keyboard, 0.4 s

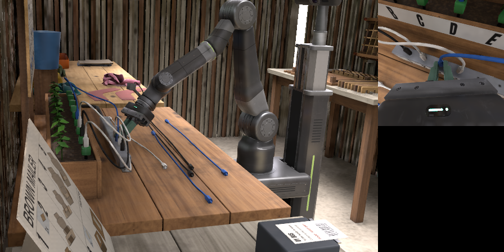R -209 415 1443, -54 69 -47, -67 -3 74, 12. Base. Camera 1275, 1 25 97, 100 -5 0

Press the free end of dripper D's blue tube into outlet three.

> a1 r4 z15
